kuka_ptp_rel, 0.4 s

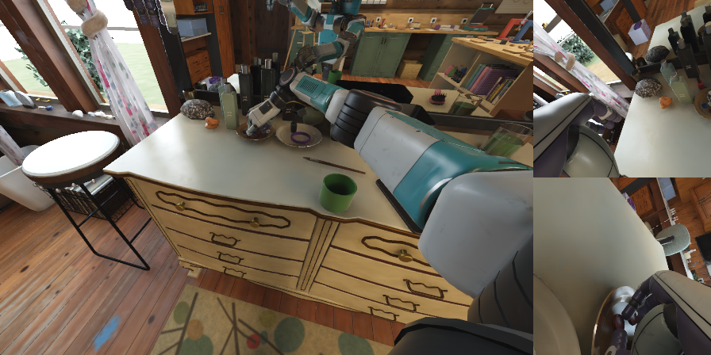R joints 83 37 -69 32 116 -78 -113, 698 -335 890, 37 3 -93, -6 100 1, 0, tips 18 33 103, 18 62 104, 6 34 83, -9 31 75, -17 31 67. L joints 122 2 -77 66 75 -97 63, 577 -105 1238, 0 0 -100, -100 0 0, 93, tips 15 10 122, 21 -103 119, 4 -105 123, -13 -106 119, -28 -102 98. Torso joints 344. Camera 132 -42 1262, 63 -37 -68, -51 -86 0

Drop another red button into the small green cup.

R: PTP_REL {A1 1.60, A2 5.08, A3 -2.73, A4 9.61, A5 1.53, A6 0.63, A7 5.78}
R: GRIP(0.0)
R: SET_thumb({thumb_x -1.4, thumb_y -0.2, thumb_z 1.0})
R: SET_index({index_x 0.2, index_y -1.1, index_z 0.4})
R: SET_middle({middle_x 0.1, middle_y -1.1, middle_z -4.5})
R: SET_ring({ring_x 0.3, ring_y -1.5, ring_z -5.1})
R: SET_little({little_x 0.4, little_y -1.3, little_z -4.5})
L: PTP_REL {A1 0.04, A2 0.10, A3 0.02, A4 0.08, A5 -0.02, A6 -0.10, A7 0.06}
